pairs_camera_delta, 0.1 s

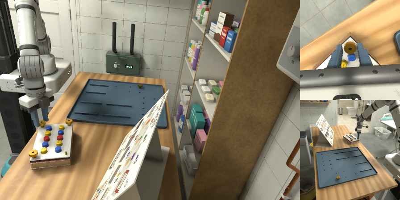R -422 80 851, -10 86 50, 43 -42 80, 31. Base. Camera 614, 10 -86 -50

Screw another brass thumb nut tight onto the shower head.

position x=+0 y=+0 z=+0 rotation rx=+2.9 ry=-24.5 rz=-14.2
